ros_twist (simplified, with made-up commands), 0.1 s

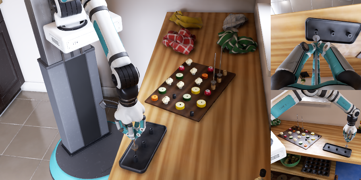R 696 -142 968, -1 0 -100, 35 94 0, 1, tips 0 -6 146, 7 -1 147, 6 7 147, -5 9 148, -8 -1 147. Base. Camera 1431 -606 1797, -67 45 -59, 61 79 -8

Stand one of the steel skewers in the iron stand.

twist: {linear: {x: 0.006, y: 0.003, z: -0.066}, angular: {x: 0.00, y: 0.00, z: 0.00}}
gripper: {position: 0.000}
thumb: {thumb_x: 0.000, thumb_y: 0.000, thumb_z: 0.000}
index: {index_x: 0.000, index_y: 0.000, index_z: 0.000}
middle: {middle_x: 0.000, middle_y: 0.000, middle_z: 0.000}
ring: {ring_x: 0.000, ring_y: 0.000, ring_z: 0.000}
little: {little_x: 0.000, little_y: 0.000, little_z: 0.000}
cmd_vel: {linear: {x: 0.000, y: 0.000}, angular: {z: 0.00}}
